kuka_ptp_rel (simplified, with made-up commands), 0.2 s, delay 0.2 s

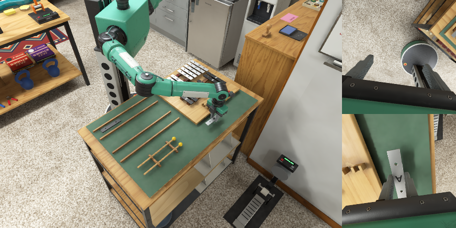R joints 89 38 -98 62 -87 81 -36, 744 -350 51, 0 0 -100, 87 -50 0, 23. L joints 117 78 -85 122 -68 112 -132, 403 397 310, -1 0 -100, 0 -100 0, 110. Torso joints 606. Base. Camera 788 -1220 1054, -22 62 -76, 94 33 0

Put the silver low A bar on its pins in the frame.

R: PTP_REL {A1 0.79, A2 1.83, A3 0.22, A4 10.31, A5 -0.83, A6 0.46, A7 -1.98}
R: GRIP(12.9)
L: PTP_REL {A1 -0.03, A2 -0.02, A3 -0.02, A4 -0.05, A5 -0.04, A6 -0.02, A7 -0.04}
